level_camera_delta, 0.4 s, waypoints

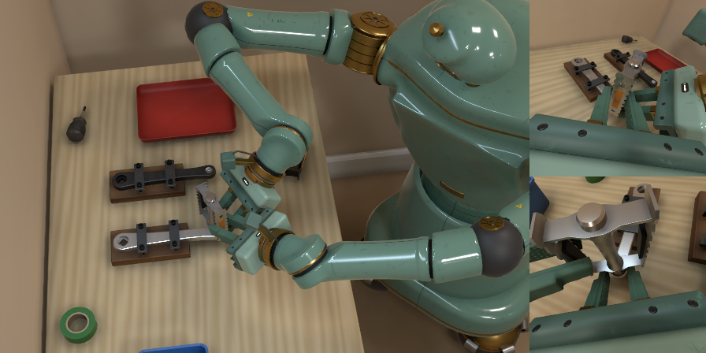R -114 1374 873, -60 71 -38, -55 -1 84, 27. L -107 1320 838, -72 38 59, 63 0 77, 22. Camera 2216, -2 81 58, 100 2 0

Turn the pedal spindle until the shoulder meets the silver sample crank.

R493501505501425499500 L517495520501473500498
